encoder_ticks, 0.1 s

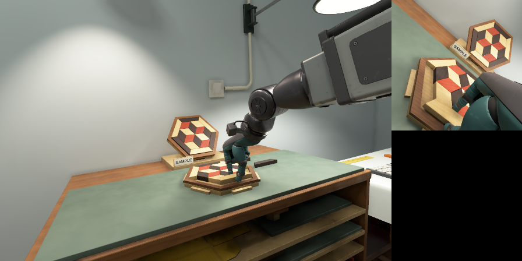R joints 3 75 21 -10 -36 15, 656 -32 880, 6 -1 -100, 98 -20 6, 4, tips 15 29 123, 16 64 122, 7 33 70, -8 29 65, -17 31 56. Torso joints 700. Base. Camera 269 353 1077, 82 -56 -13, -57 -82 -6
2077,2905,21,1932,1639,2223,4,15,29,123,16,64,122,7,33,70,-8,29,65,-17,31,56,700,0,0,2048

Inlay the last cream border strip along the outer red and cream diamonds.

2077,2910,20,1933,1634,2221,7,15,26,122,16,68,122,7,33,70,-9,29,65,-17,31,57,700,0,0,2048
